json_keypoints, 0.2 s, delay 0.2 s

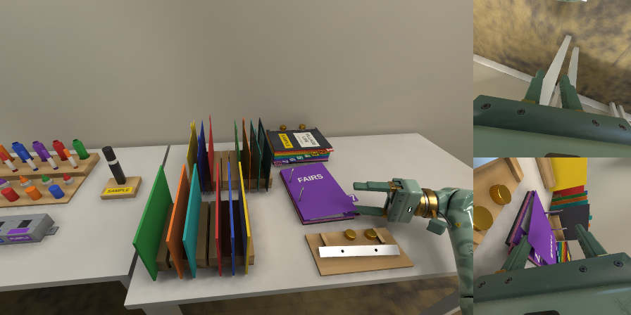R 462 -404 925, 48 86 -20, 7 18 98, 75. L 294 149 662, 19 -22 -96, 8 97 -21, 28. Base. Head -12 37. Camera 171 -18 1337, 78 -17 -61, -21 -98 0
{"right": {"points": [404.9, -506.7, 948.2, 458.7, -412.7, 878.0, 465.6, -395.1, 971.1]}, "left": {"points": [270.3, 175.5, 776.4, 295.6, 172.5, 656.7, 291.6, 125.2, 666.8]}, "base": [0.0, 0.0, 0.000], "head": [-0.214, 0.649]}

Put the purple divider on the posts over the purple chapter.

{"right": {"points": [385.4, -540.2, 957.9, 437.2, -447.4, 885.6, 445.4, -427.9, 975.1]}, "left": {"points": [270.2, 175.6, 776.4, 295.6, 172.5, 656.7, 291.6, 125.2, 666.9]}, "base": [0.0, 0.1, 0.000]}
